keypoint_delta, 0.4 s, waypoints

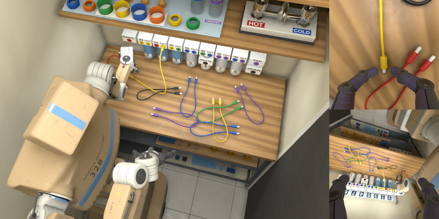R -101 1085 344, 1 87 48, -100 0 2, 126, tips 0 -74 146, 0 74 147. L -304 1578 1005, -10 99 7, -60 0 -80, 22, tips 0 20 146, 0 -19 146. Base. Camera 1622, -5 90 43, 100 6 0

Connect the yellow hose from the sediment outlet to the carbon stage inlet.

R500500500t500500500 L499529500506501503501501496t500499500i500500500 B500500500
